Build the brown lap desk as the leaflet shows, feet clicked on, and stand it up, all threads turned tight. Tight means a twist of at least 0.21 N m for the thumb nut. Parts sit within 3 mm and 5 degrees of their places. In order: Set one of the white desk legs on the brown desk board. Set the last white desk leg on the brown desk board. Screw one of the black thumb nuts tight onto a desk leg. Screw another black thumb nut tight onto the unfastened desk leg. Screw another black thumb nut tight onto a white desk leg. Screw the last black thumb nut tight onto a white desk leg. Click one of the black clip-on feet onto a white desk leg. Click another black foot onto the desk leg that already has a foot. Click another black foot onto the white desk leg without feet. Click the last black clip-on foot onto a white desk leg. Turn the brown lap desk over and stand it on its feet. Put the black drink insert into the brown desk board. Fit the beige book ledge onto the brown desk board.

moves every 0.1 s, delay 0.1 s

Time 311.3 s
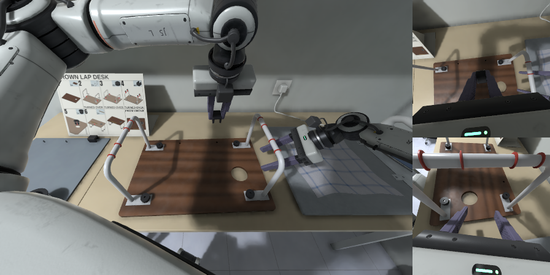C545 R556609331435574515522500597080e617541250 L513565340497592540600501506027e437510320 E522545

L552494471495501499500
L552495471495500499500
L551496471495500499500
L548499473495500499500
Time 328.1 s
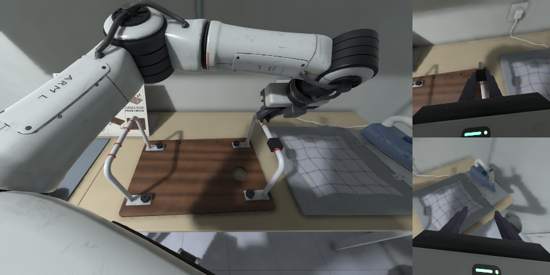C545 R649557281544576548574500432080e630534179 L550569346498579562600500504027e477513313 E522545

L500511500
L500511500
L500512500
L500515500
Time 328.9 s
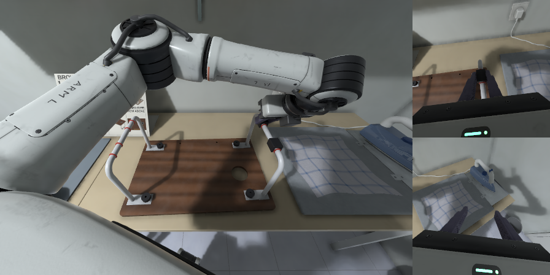C544 R649557281544575549574500432080e631534180 L551574347498576565600498505027e479516315 E522545

hold
L500520501
L500513501
L500505500
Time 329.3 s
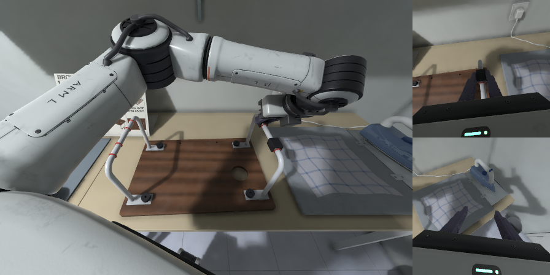C544 R649558281544576548574500432080e630534179 L551573347498576565600499505027e478516314 E522545

L500499500
L500498500
hold
hold
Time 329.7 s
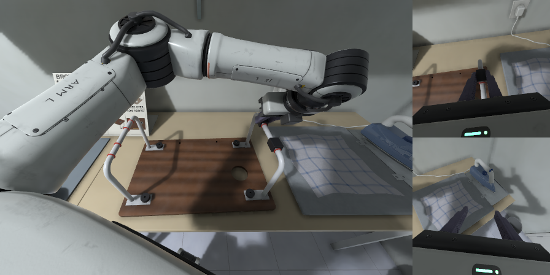C545 R649557281544576548574500432080e630533179 L550573346497578563600500504027e478515314 E522545

hold
L500497500499500500518
hold
hold
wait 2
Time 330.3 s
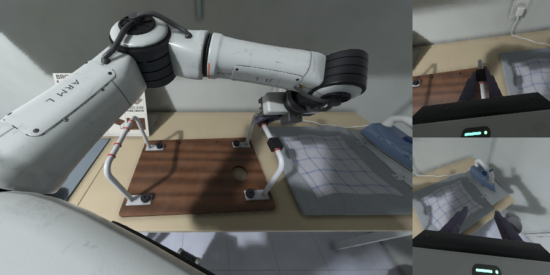C545 R649557281544576548574500432080e630533179 L550573346497578563600500505035e478515314 E522545

hold
L500500500
L500487499
L499473501501500500500
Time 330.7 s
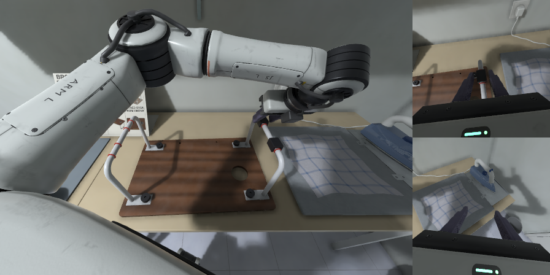C545 R649558281544576548574500432080e630534179 L550570346497578562600500505045e478514313 E522545

L496469516
L490472531
L476480536501499500500
L461488531
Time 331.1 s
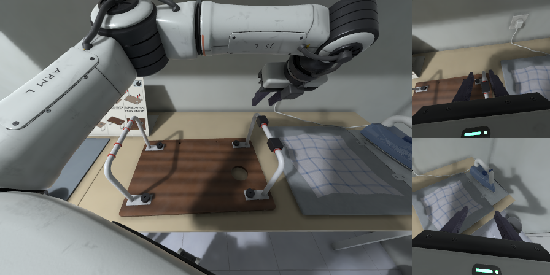C545 R649558281544576548574500432080e630534179 L545558357497578563600500505045e472509314 E522545

L450494522501499500500
L444499514500498500500e448494510
L442502508500497501500e447495506
L442502505e446501504
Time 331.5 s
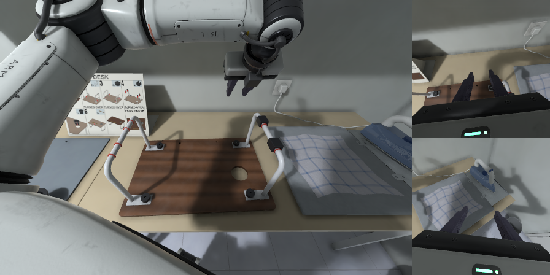C545 R649558281544576548574500432080e630534179 L521557364495577564600500507045e449507319 E522545

L441502504500498500500e445505501
L441502503500497500500e445506496
L441503503e447507492
L441503503499498501500e447509488
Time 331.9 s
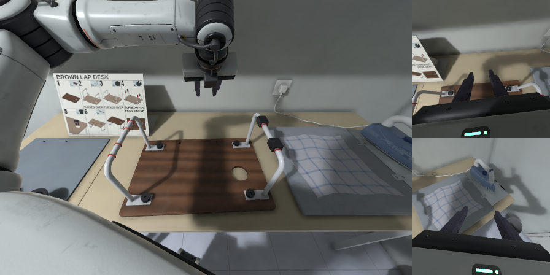C545 R649558281544576548574500432080e630534179 L495558365494577564599499510045e424510317 E522545

L441503503499498501500e449511484
L441503503500498501500e450513480
L441502504500498501500
L441503503500497500500
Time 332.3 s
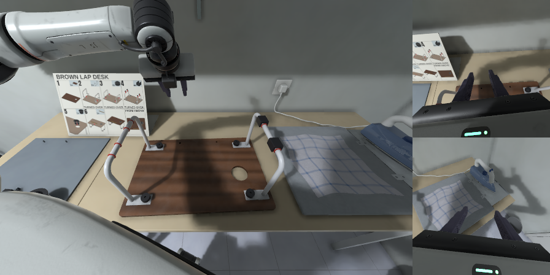C545 R649557281544576548574500432080e630534179 L469559367492577564599500512045e401516308 E522545

L441503503500497500500
L441502503
L442503502500498501500
L442505500500497501500
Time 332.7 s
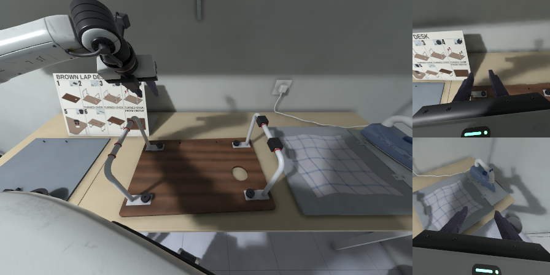C545 R649558281544576548574500432080e630534179 L446560368491577564599500515045e387524298 E522545

L442508497
L443511493500498500500
L445515487500498500500
L449519482500498500500e484530454
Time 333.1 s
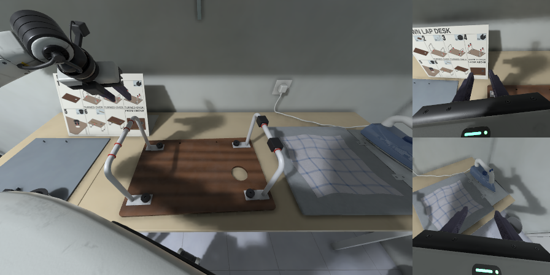C545 R649558281544576548574500432080e630534179 L417565364489577563598500518045e372538275 E522545

L454523475500497501500e487532450
L460526471e492530448
L468524473500498500500e497524453
L476520479e500518462
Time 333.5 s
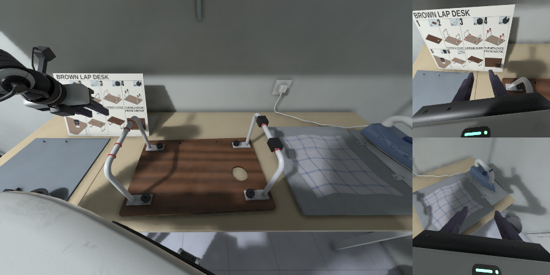C545 R649557281544576548574500432080e630534179 L399576353487576563598500521045e368551253 E522545

L488511489e501509480
L496504496e501503496
L500500500
hold
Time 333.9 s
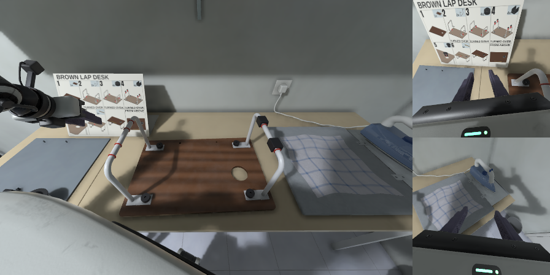C545 R649558281544576548574500432080e630534179 L396578350486576563598500521045e368554248 E522545

hold
hold
B499500504
B500500515
B500500531
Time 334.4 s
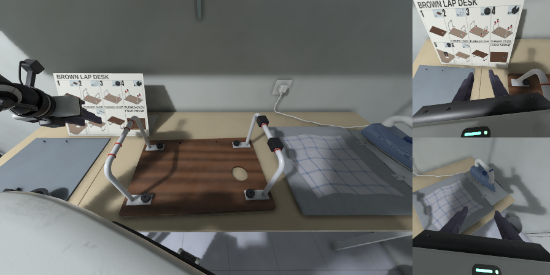C545 R649558281544576548574500432080e630534180 L396578350486576563598500521045e368554247 E522545

R499500501 L499501500 B500500547
R499500501 L498500499 B500500558
R499500501 B500500565
B500500567
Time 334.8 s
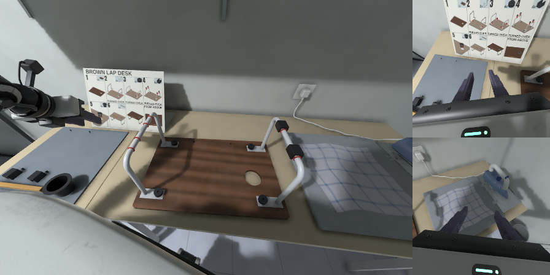C545 R649557281544576548574500432080e630533179 L396578350486576563598500522045e368554248 E522545

L500500500 B500500565
B500500558
B500500547
B500500533
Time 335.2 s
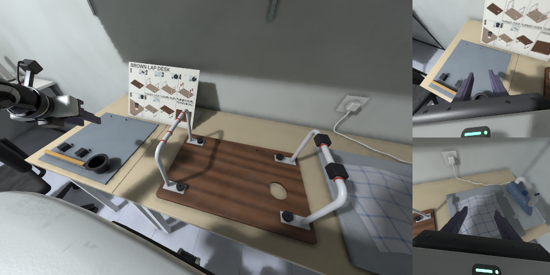C545 R649558281544576548574500432080e631533181 L396578350486576563598500521045e368554245 E522545

R501500499 L501500500 B500500517
R501500498 L502500501
hold
hold
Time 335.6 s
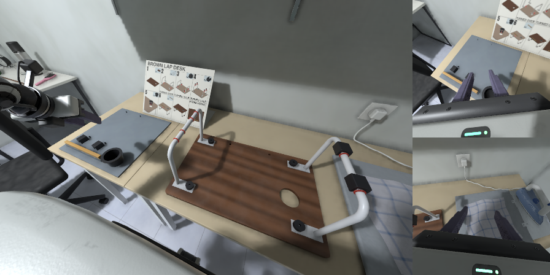C545 R649558281544576548574500432080e630533179 L396578350487576563598500521045e368554248 E522545

hold
L499498501
L493485508500503500500
L486470516500505500500
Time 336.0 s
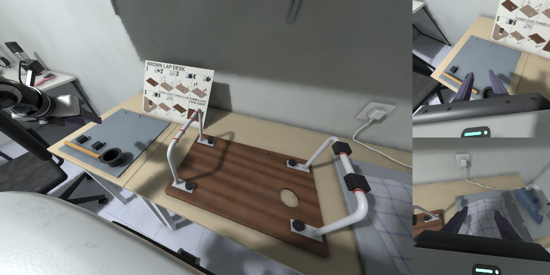C545 R649558281544576548574500432080e630534179 L396577351487577563598500521045e368553249 E522545

L480460523500507500500
L477456528500508500500e501487530
L476462531499509500500e502486531
L477472534500511501500e503484528
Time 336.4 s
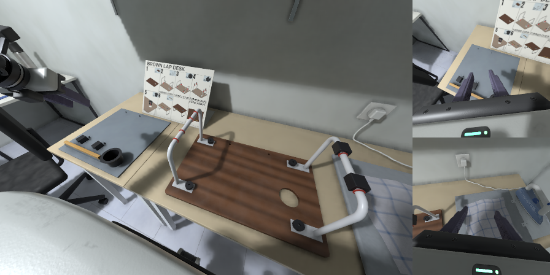C545 R649558281544576548574500432080e630534179 L388562360493577564599500511045e368549257 E522545

L479491537500514501500e503487521
L482512537500516500500
L485531536500516500500
L488543533501517501500
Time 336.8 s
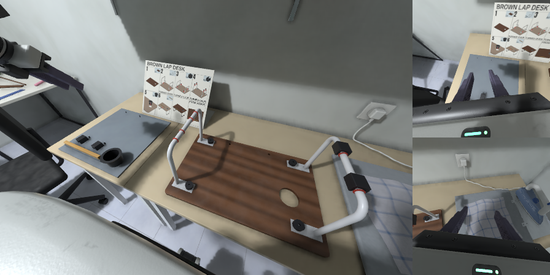C545 R649557281544576548574500432080e630534179 L378559377509578562599499487045e370541270 E522545

L490551528501518501500
L489554522500517500500
L484555513500514500500
L479553503501512501500
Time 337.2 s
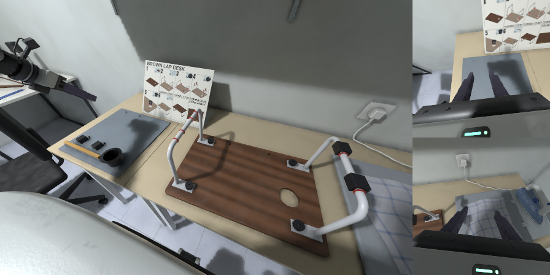C545 R649557281544576548574500432080e630534179 L374580389525578557592499461045e373537278 E522545

L472547488500507501500
L467540475500503501500
L465532465500501501500
L465526460499500501500e492510475
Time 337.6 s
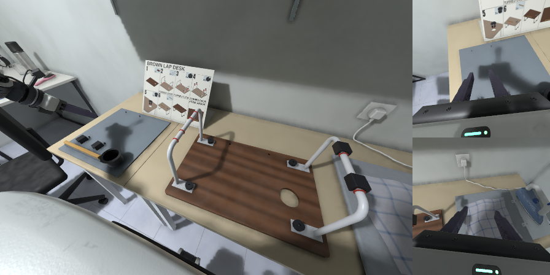C545 R649557281544576548574500432080e630534179 L361599382530578555588500452045e372539276 E522545

L470520463e493511477
L478515471
L488508484
hold
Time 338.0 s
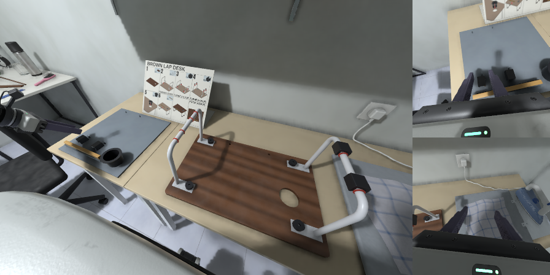C545 R649557281544576548574500432080e630534179 L350607368529578555588500453045e370543268 E522545

hold
hold
hold
hold
hold
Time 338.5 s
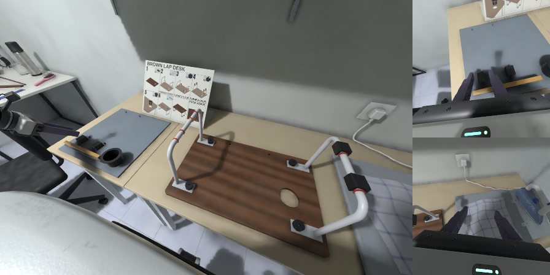C545 R649558281544576548574500432080e630534179 L349607367529579554588500453045e370542268 E522545

hold
hold
L500501500
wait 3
L500509502500499500500
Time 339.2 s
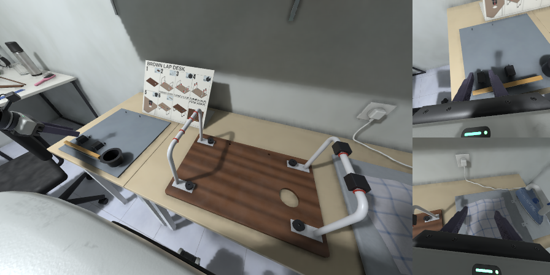C545 R649558281544576548574500432080e630534179 L349608367529579554588500453045e370542268 E522545

L499518503500498500500
L499520503500498501500
L500518503
L501517502
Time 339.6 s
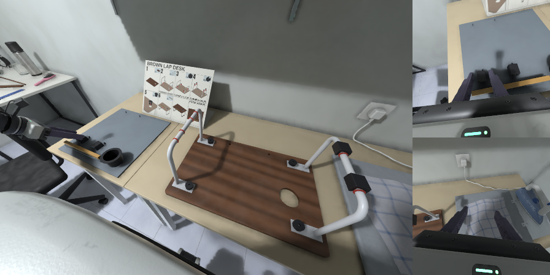C545 R649558281544576548574500432080e630534179 L349616369528579555589500454045e370542271 E522545

L500514502
L500508501
hold
hold
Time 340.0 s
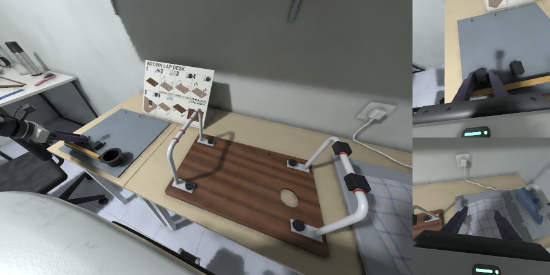C545 R649558281544576548574500432080e630534179 L349620369528579555589501455045e371542273 E522545

hold
L500500500499500500460
L500500500499500500460
L501500501500500500460
L500500500
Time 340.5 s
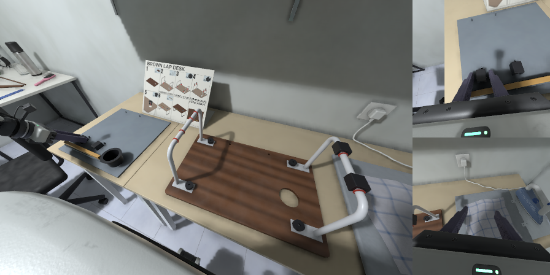C545 R649558281544576548574500432080e630534179 L349620369528579554589500455043e371542274 E522545

L500500500500500500467
hold
L500498500
L499486498e496497492
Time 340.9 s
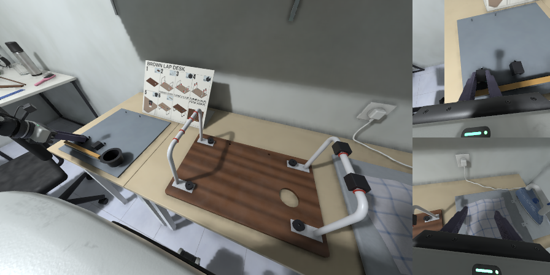C545 R649558281544576548574500432080e630534179 L350620369527579554589500455027e371542274 E522545

L499474497e495496486
L498469496
L498472497
L498483498
